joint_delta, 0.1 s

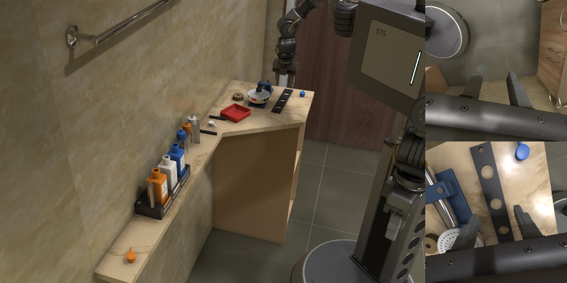R joints 77 123 -129 103 -44 -11 28, -20 -683 892, -13 -9 -99, -62 78 1, 58. L joints 122 50 -128 121 -69 10 88, 447 360 1093, 0 0 -100, 93 37 0, 38. Torso joints 847. Base. Camera 1095 758 1743, -38 -74 -55, -89 45 0

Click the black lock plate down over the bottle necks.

R556490435477519475470500 L501501500500499501499500 T499 B500500500
